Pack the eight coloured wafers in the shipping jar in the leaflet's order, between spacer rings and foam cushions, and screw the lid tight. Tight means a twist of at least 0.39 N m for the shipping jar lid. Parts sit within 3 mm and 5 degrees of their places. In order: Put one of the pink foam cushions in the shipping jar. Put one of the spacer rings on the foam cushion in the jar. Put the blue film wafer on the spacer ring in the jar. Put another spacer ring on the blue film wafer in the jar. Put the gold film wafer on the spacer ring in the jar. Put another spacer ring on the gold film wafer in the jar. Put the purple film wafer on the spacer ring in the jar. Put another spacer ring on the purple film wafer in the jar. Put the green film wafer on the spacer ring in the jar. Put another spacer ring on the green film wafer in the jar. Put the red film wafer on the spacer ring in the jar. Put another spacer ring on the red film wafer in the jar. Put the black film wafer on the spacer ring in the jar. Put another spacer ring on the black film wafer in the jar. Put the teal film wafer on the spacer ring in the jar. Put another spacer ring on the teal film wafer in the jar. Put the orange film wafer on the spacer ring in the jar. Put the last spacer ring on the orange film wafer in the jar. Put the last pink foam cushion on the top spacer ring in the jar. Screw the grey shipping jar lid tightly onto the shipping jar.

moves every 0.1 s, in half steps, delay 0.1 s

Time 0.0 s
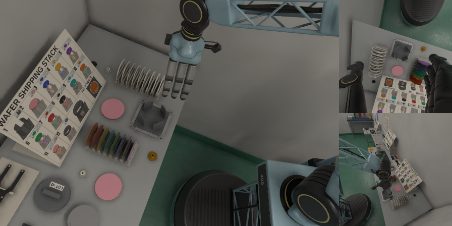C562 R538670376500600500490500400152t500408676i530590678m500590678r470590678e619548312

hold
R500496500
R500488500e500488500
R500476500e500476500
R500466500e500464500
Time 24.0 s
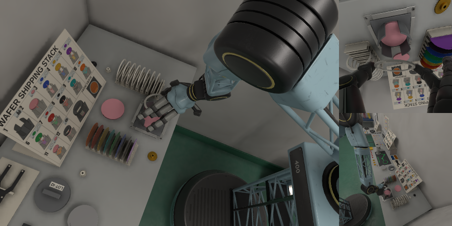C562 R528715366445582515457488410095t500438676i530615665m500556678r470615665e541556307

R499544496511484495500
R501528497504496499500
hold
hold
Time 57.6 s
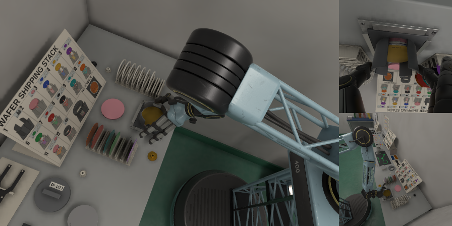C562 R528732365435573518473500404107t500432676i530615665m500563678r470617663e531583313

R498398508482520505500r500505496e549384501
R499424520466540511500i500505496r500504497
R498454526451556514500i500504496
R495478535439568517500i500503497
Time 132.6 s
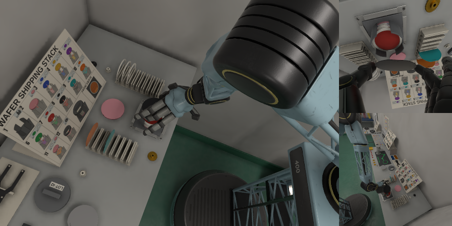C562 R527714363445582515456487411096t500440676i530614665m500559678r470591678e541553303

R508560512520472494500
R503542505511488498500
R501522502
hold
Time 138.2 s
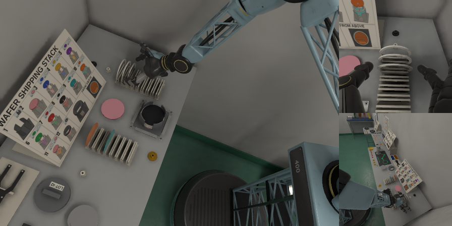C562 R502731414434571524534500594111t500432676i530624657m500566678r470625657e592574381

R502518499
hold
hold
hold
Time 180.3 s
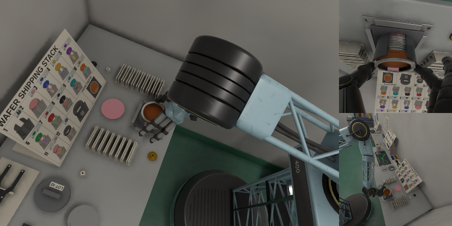C562 R528731364440578517473500404095t500438676i530614665m500557678r470614666e531577304

R503520501505500518500
R502512499503498512500
hold
R502502499501500502500
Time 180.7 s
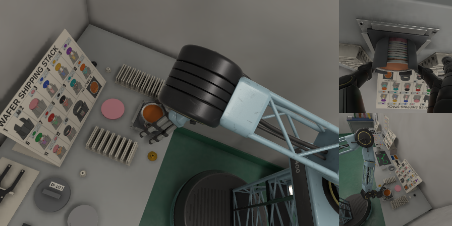C562 R528734364432570519473500404095t500438676i530614665m500557678r470614666e529587309

hold
hold
R500500500t500502500m500497500
Rt500501500m500499500
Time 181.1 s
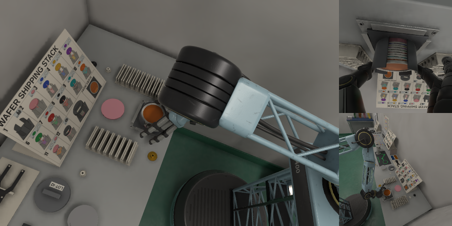C562 R528734364432570519473501404095t500438676i530614665m500557678r470614666e529588309

R498498501t500499500m500501500
R500496500
R500484500t500499500m500501500
R500468500t500498500m500501500
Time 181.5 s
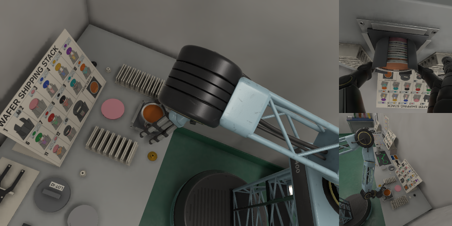C562 R528733364432570519473500404097t500437676i530614665m500558678r470614666e529588309

R498454501t500496500m500503500
R500454500502500499500t500493500i500504498m500507500r500503497
R494468499508500494500i500507495m500509500r500507495
R489486498514498488500i500508494r500508493
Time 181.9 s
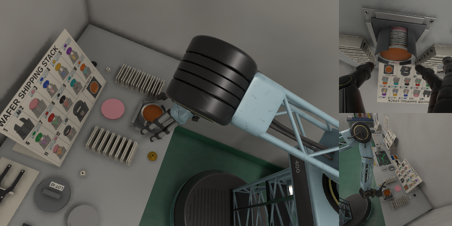C562 R528725365432570520473502404106t500433676i530616664m500563678r470615665e530580307

R482496498521498481500i500506495r500507494
R477500499526498475500i500504496m500501500r500504496
R473500499531496467500i500503498r500503497
R468498500529494461500
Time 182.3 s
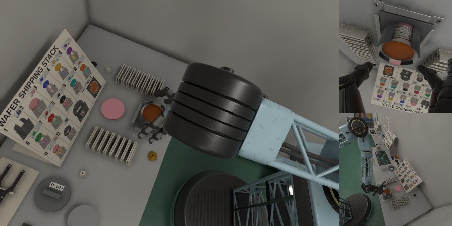C562 R524724365442576530477520405113t500431676i530623658m500567678r470623658e529576292

R461496500526492456500
R458496502520492455500r500501500
R453496505516490455500
R451498507510490457500
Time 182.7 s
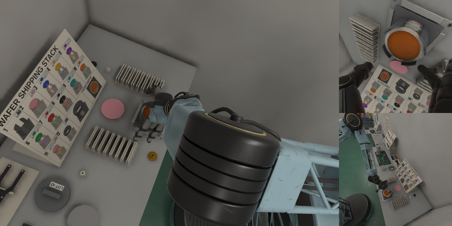C562 R517724365464584540493540409114t500430676i530624658m500567678r470625656e529573272

R455498509506490462500
R461496510502490467500
R464496508498490472500
R470496509495490479500
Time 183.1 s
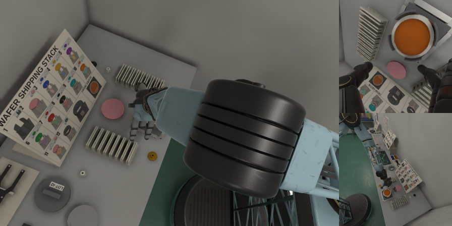C562 R509724367483590540512543410114t500430676i530624658m500567678r470625657e533564278

R475496510494492485500
R478496507494492485500i500501499
R477496506494492485500
R477498506493492486500
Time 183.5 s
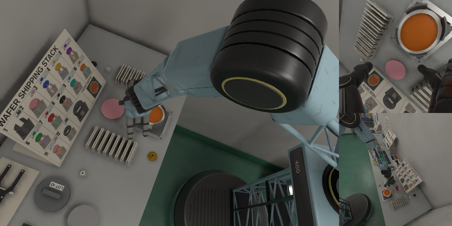C562 R504724368492593537523538410114t500430676i530624658m500567678r470625657e540555302

R475500505488490486500e540500608
R471500507487488485500i500502498
R468500510484486484500e534520596
R462500511482482484500e532530597
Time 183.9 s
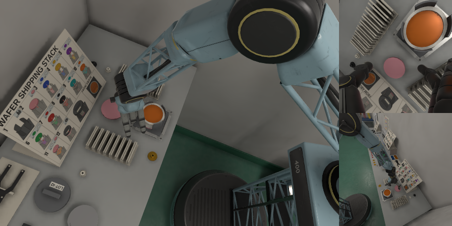C562 R498723369500595530534529410114t500430676i530623658m500567678r470625657e548555323

R457498512478480486500e535538597
R460498513476478490500
R467500513477478494500
R473502511477478499500
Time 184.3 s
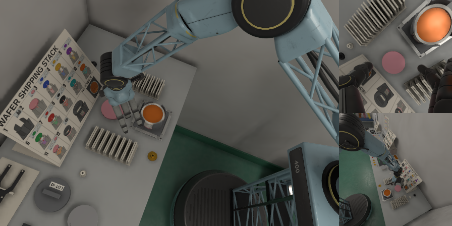C562 R490723372506599516549511414114t500430676i530623659m500567678r470625657e555562342

R475512510481478504500
R480530509483480507500
R485550506487484506500
R489564505492490506500
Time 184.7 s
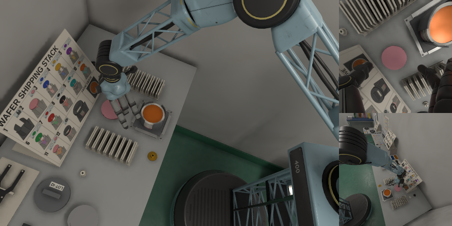C562 R485727373503600504562501421114t500430676i530623659m500567678r470625657e561571355

R494564502495494506500
R497552499498496504500
R500532500
hold
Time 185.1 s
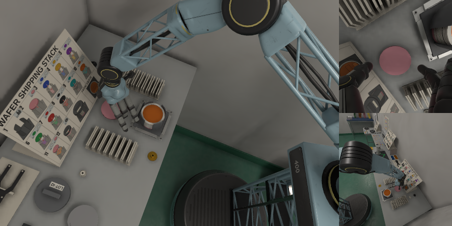C562 R484738374500600500565500424114t500430676i530623659m500567678r470625657e560582361

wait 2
R500500500
hold
R501500497
R499498496
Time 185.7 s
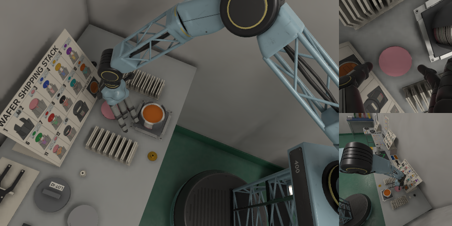C562 R484740374500600501565500424114t500430676i530623659m500567678r470625657e560583360

R499500496
R499500496
hold
R500500500
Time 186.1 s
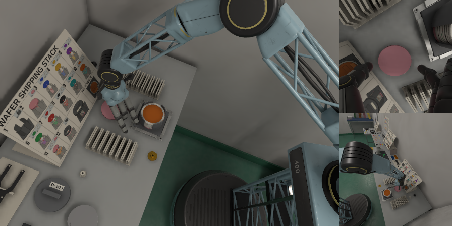C562 R484740373500600501565500424114t500430676i530623659m500567678r470625657e559583360

R500502500
hold
hold
hold
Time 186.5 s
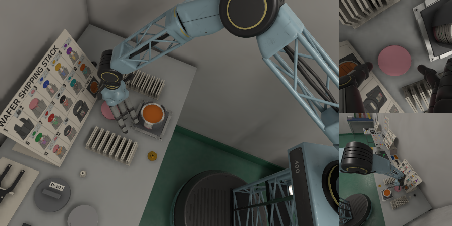C562 R484740373500600501565500424114t500430676i530623659m500567678r470625657e559583360

R500502500
R500506500
R500510500499500498500
R500512500
R500512500
